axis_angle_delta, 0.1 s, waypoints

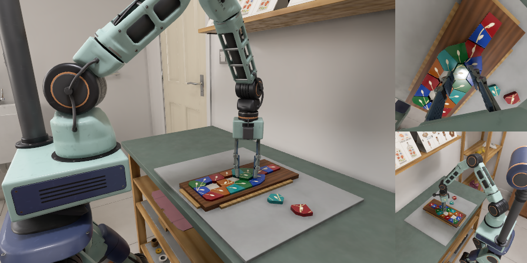R 509 -7 55, 0 0 -100, 78 -63 0, 45. Base. Camera -7 -606 419, 46 84 -27, 87 -49 -3

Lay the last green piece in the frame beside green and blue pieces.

position: 0.1 0.0 -0.3; rotation: -0.92 -0.28 -0.27 0.1; gripper: 5.5
base: 0.0 0.0 0.0
